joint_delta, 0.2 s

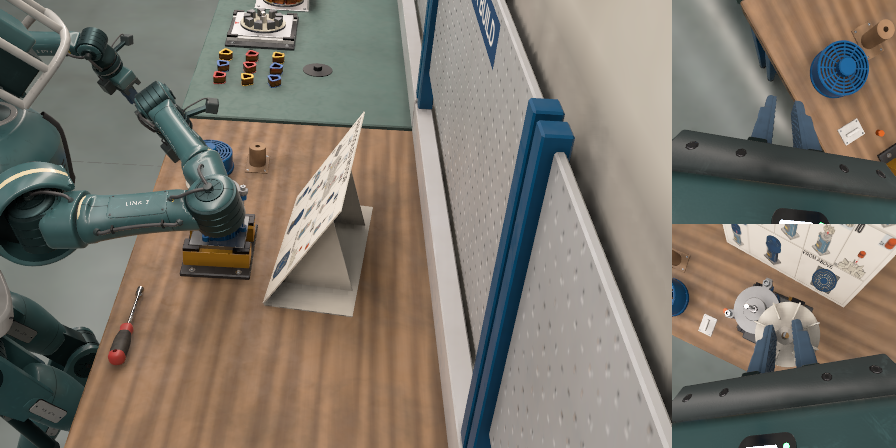R joints 103 37 -79 126 -101 96 84, 414 -94 263, 50 4 -87, 7 -100 0, 20. L joints 79 88 -71 126 -111 79 56, 429 402 185, 48 15 -86, 30 -95 0, 20. Torso joints 336. Base. Camera -164 -1517 1211, 44 69 -57, 86 -50 6

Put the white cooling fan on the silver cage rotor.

R498478494475491497496488 L500500500499500500500500 B500500500
